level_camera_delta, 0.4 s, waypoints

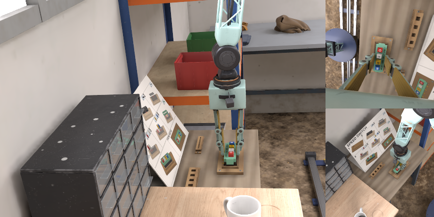R 163 743 1332, 0 100 0, -98 0 18, 39. Camera 804, -4 39 92, 99 10 0

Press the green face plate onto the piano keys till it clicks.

R500496500500500500489
